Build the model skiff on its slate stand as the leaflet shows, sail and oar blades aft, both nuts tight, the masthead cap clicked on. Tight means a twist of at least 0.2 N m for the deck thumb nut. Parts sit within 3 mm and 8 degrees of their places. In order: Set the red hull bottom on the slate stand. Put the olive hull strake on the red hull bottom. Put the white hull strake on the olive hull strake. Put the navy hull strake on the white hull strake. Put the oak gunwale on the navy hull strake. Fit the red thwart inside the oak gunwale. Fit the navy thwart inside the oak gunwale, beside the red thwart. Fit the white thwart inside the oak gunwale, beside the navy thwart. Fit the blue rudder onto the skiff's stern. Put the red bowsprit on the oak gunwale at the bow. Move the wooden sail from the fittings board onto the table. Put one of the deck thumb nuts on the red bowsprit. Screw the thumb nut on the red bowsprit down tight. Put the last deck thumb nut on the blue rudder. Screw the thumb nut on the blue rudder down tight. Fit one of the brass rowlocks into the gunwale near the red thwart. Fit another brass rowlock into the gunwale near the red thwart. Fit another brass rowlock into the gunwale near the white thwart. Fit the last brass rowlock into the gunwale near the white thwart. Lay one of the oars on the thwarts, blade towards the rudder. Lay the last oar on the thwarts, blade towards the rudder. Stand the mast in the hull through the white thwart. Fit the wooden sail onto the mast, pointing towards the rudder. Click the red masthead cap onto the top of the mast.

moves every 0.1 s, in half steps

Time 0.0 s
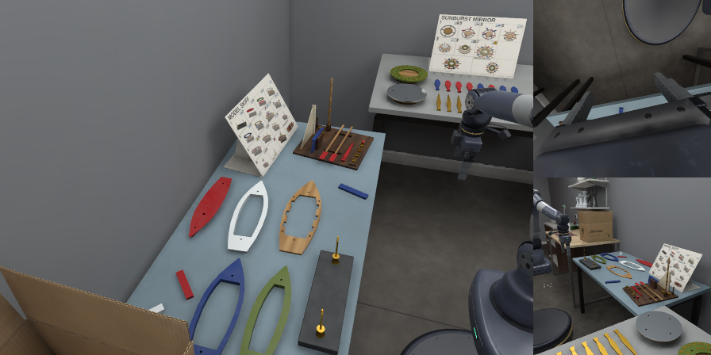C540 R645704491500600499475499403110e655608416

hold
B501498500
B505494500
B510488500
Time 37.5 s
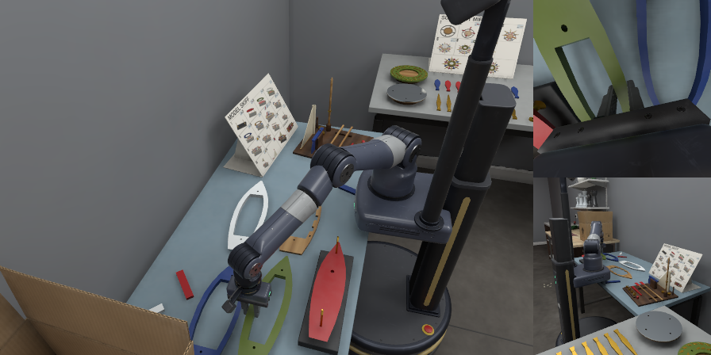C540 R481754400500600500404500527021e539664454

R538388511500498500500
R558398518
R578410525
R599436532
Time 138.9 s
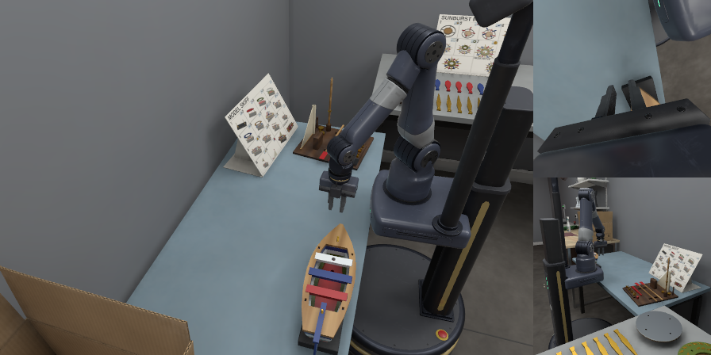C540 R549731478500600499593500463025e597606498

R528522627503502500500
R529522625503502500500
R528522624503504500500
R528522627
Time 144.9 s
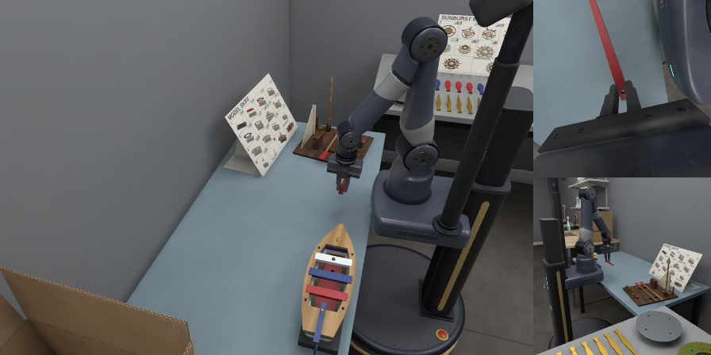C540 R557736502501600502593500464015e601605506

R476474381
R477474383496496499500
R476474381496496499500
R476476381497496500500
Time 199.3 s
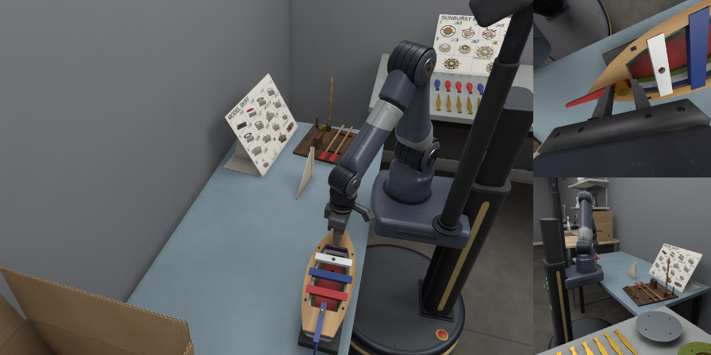C540 R546734447500600501472501404034e588611483

R502500501500386500500
R502500501500386500500
R499498502500390500500
R499498502500388500500
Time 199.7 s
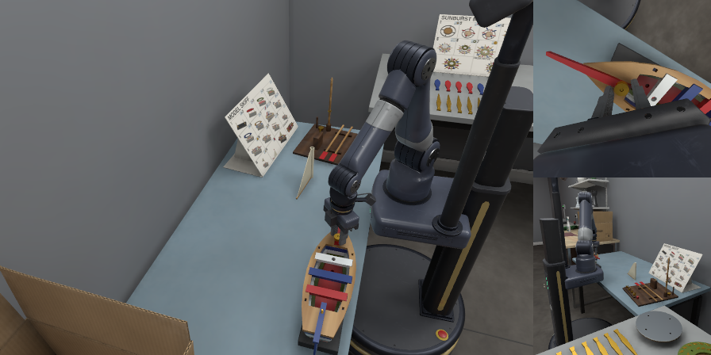C540 R546734447500600500554500416034e588611483

R502498501500388500500
R502500501500390500500
R502500501500388500500
R500500503500388500500
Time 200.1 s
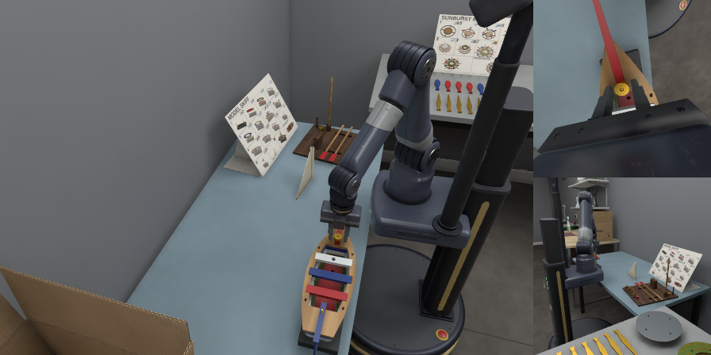C540 R546735447500600500599500485034e587611483

R500498503500388500500
R500498503500388500500
R502498501500388500500
R502500501500388500500
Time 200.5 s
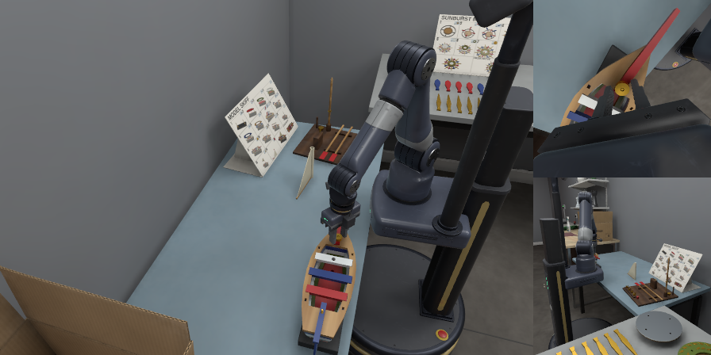C540 R546734447501600500577499563034e587611483

R502500501500388500500
R500498503500388500500
R500498503500390500500
R502498501499396502500
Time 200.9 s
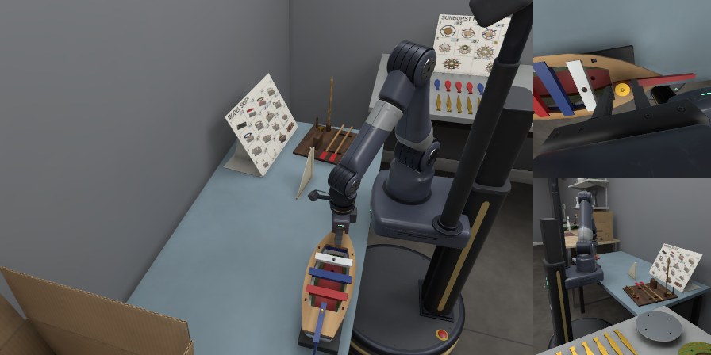C540 R546734447501600501505499600034e587611483

R502500501500434500500
R502500501500478500500
hold
hold
R500498503500500500466
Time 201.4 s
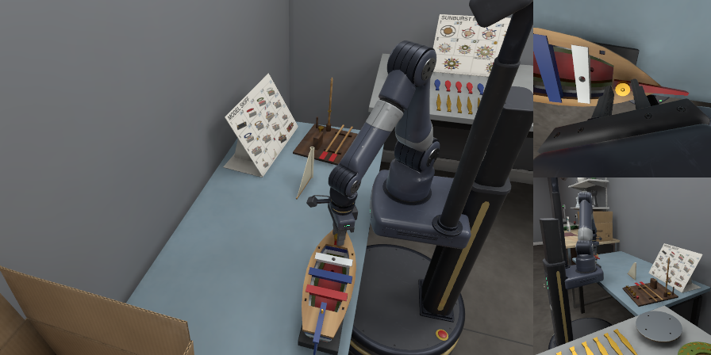C540 R546735447500600501486499599034e587611483

hold
hold
hold
R500500500500508500500
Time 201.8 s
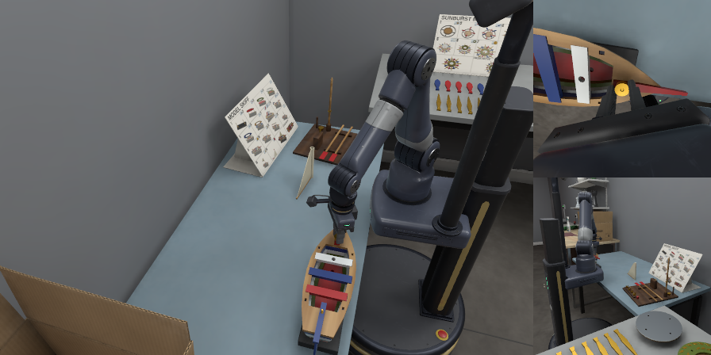C540 R546734447500600501485499599024e587611483

R500500500500546500500
R500500500499588502500
R500500500499608502500
R500500500500614500500
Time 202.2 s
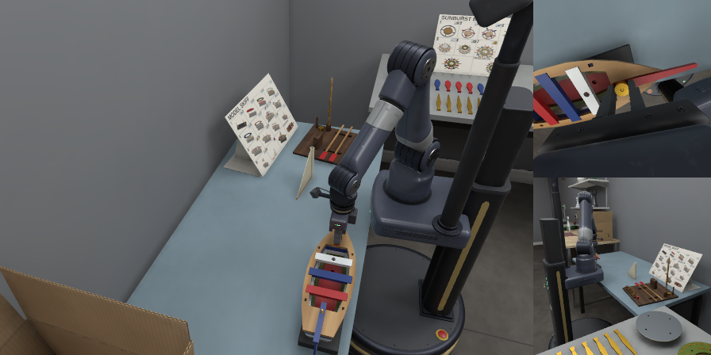C540 R546734447500600501540499592024e587611483

R500500500500612500500
R500498500500612500500
R500498500499612502500
R500498500499612502500
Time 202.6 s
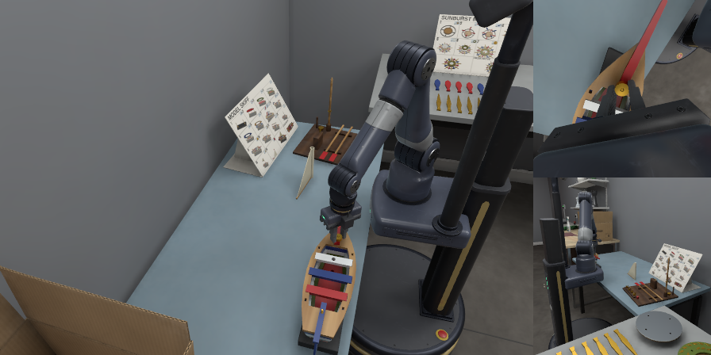C540 R546735447500600501595499531024e587611483

R500498500499612502500
R500498500499612502500
R500498500499612502500
R500498500499612502500
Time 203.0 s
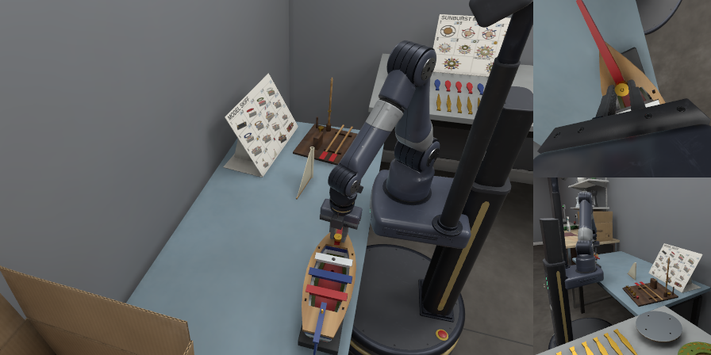C540 R546735447500600501587500450024e587611483

R500498500499614502500
R500498500500614500500
R500498500500612500500
R500498500499612502500
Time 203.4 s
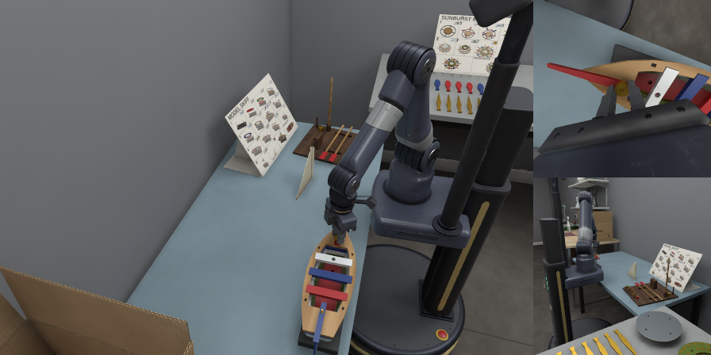C540 R546735447501600501520501402024e587611483

R500498500499612502500
R500498500499614502500
R502498501500614500500
R503498500500614500500
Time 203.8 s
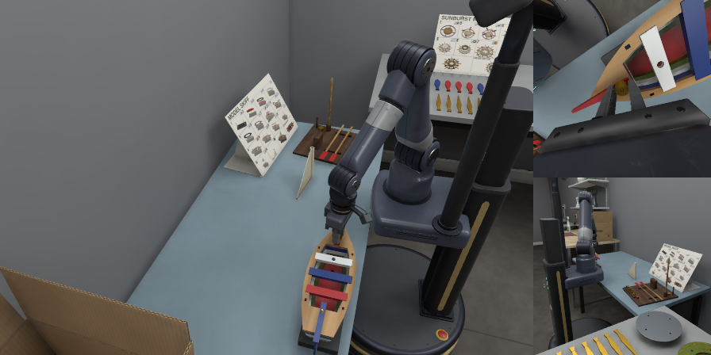C540 R546735447501600501440501420024e587611483

R500500500499614502500
R500500500499614502500
R500500503500614500500
R500500503500612500500
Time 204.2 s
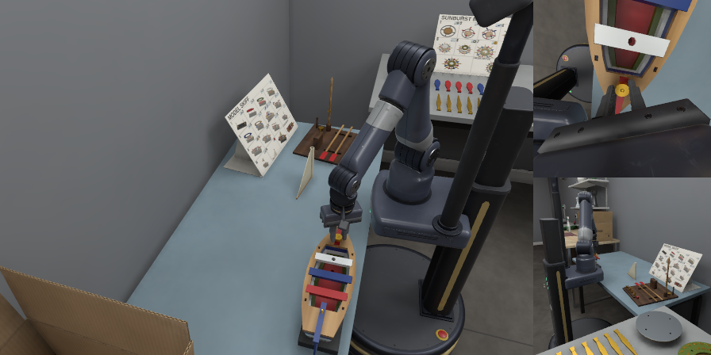C540 R546735447501600501400501492024e587611483

R502500501500614500500
R502498501500608500500
R502498501500568500500
hold
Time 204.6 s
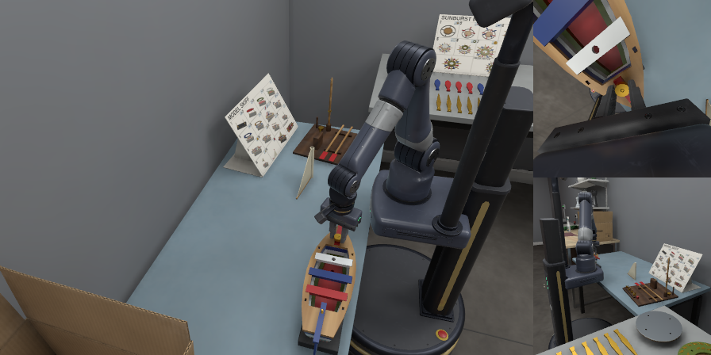C540 R546735447501600501419500558024e587611483

R502500501500504500500
hold
R503500503500502500519
hold
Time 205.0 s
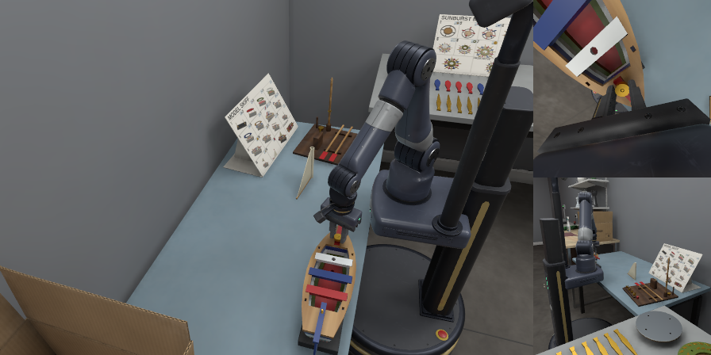C540 R546735447501600501420500560030e587611483

hold
hold
hold
hold
R499478504
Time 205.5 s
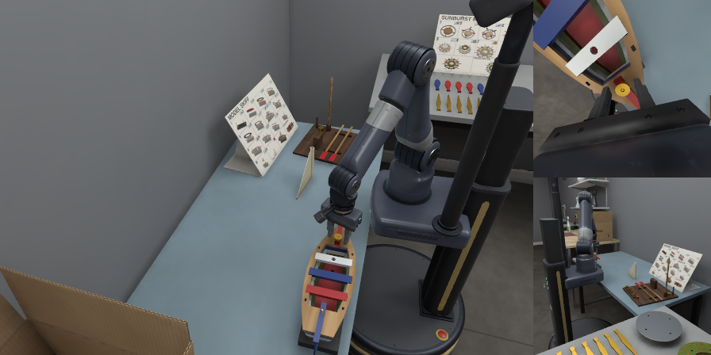C540 R546735447501600501420500560043e587611483

R500458513500496500500
R498456548498488499500
R497466587498480499500
R494478614497472497500
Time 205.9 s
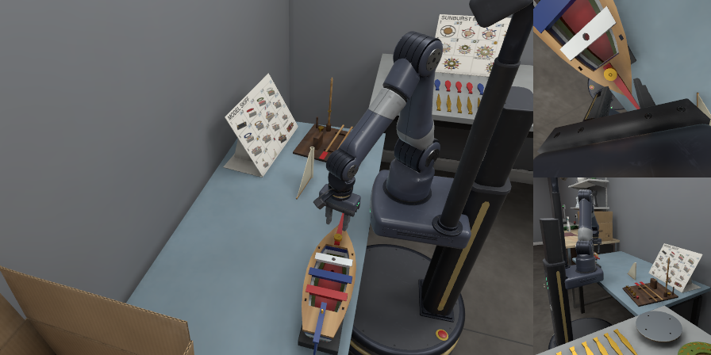C540 R545727457501600500415501553043e594608492

R494488624497470497500
R494492627498470499500
R494494627498468499500
R494494627498468499500
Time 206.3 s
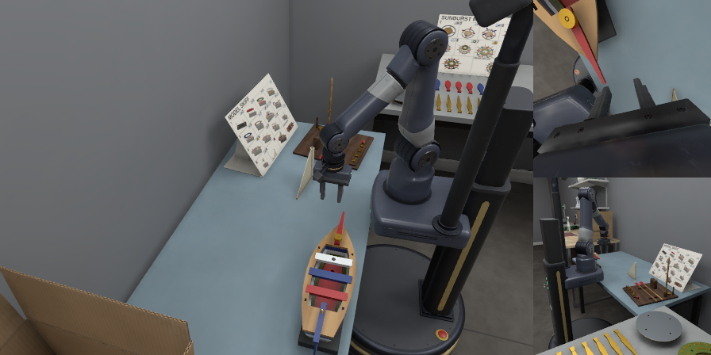C540 R544724484503600497405504532043e599605502

R494494627500470500500
R494494629500468500500
R494494629498468499500
R493494628498470499500
